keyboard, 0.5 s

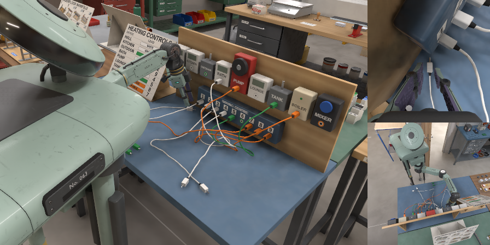R 51 657 1259, 34 94 6, -21 14 -97, 26. Base. Camera 1558, 3 52 85, 100 -5 0

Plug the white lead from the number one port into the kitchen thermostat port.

> f23
